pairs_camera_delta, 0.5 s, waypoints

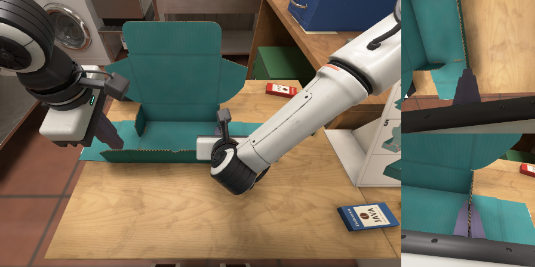R 57 -5 557, 1 -27 96, 100 1 0, 2. L -191 22 412, 0 49 87, 0 87 -49, 0. Base. Head 0 52. Camera 458, 0 -62 -78

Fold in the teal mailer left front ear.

R: position x=+0 y=+0 z=+0 rotation rx=+0.1 ry=-0.1 rz=+0.1 grip=-2 | L: position x=-45 y=+60 z=+39 rotation rx=-1.7 ry=-0.2 rz=+0.1 | head pan=-0.1 tilt=+0.0
